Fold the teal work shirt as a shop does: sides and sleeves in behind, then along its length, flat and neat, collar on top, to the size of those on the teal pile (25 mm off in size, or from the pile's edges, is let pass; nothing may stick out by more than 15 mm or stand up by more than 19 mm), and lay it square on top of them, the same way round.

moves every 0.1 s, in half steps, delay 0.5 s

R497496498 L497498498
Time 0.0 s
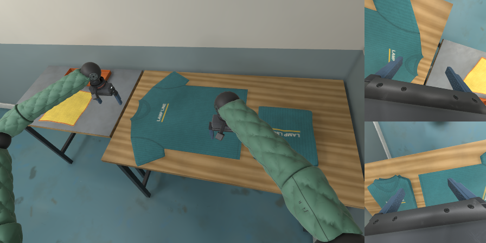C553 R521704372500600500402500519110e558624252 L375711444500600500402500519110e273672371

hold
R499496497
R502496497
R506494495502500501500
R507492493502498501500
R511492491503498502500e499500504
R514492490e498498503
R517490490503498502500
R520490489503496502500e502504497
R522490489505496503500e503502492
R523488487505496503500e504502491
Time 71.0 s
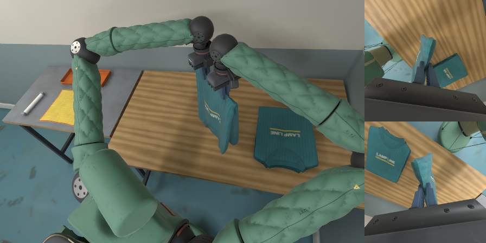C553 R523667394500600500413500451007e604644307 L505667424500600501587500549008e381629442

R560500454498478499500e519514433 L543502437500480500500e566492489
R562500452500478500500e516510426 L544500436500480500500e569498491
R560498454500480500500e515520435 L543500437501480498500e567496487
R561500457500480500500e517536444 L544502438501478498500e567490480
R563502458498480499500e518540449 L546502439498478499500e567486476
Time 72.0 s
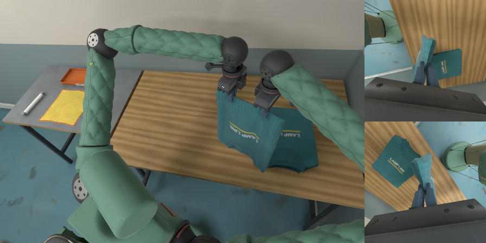C553 R555668369500600500436500423007e616652269 L529668391499600501564500577008e408617433

R560504466499482497500 L549504446501482498500e571494464
R557502469499482497500 L547502449500482500500e571496464
R551502472500484500500 L543502454500484500500e564498466
R550502473500486500500 L541504458498484499500e561500467
R544500474500486500500 L539502461499486497500
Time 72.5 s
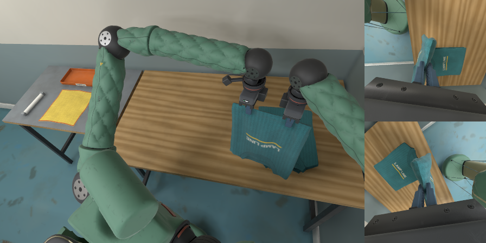C553 R573670359500600500451500413007e619660254 L543669375499600500549501587008e424612424

R540502477498486499500 L536502464501488498500
R534502482499488497500 L531502468500490500500
R533500484501490498500 L527502470500490500500
R527498485500492500500 L523500477500490500500e541504475
R522498486500494500500 L520500477500492500500e537504474
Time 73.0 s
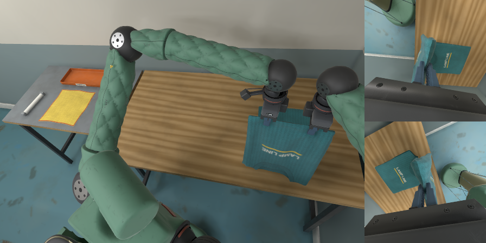C553 R588671351500600500464500407007e620667243 L555671363499600500535500594008e438608414

R517498490501494498500 L515500481500494500500
R513498492501494498500 L512498486499496497500
R505498496 L505496493499496497500
hold
hold
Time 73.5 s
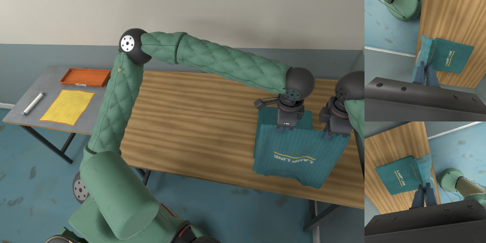C553 R597672347500600499473499404007e620671237 L564672356499600500527500596008e447608407

hold
hold
R498496499
R497496501
R494494501 L493498500
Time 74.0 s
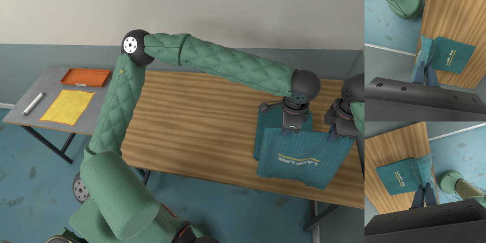C553 R600673345501600500476500403007e620672235 L566673354500600500524500597008e450608405

hold
hold
hold
hold
hold
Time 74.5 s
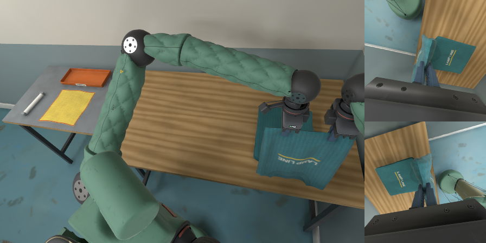C553 R600673346501600500476500403007e620673235 L566673354500600500524500597008e450608405

hold
hold
hold
hold
hold
hold
